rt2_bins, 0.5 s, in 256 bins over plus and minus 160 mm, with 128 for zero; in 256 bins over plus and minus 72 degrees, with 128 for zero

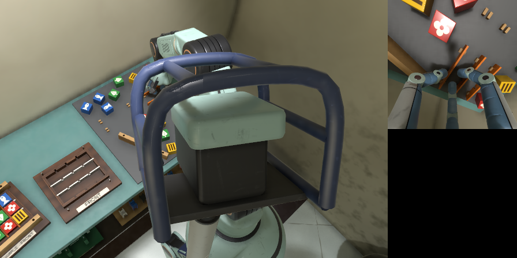R 515 -137 50, 1 0 -100, 100 3 1, 23, tips 0 -19 146, 17 10 146, -17 10 147. Base. Camera -106 386 1132, 32 -41 -85, -64 -76 12

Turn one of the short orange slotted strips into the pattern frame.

0 127 129 111 128 128 127 213 128 128 128 128 128 128 128 128 128 128 128 128
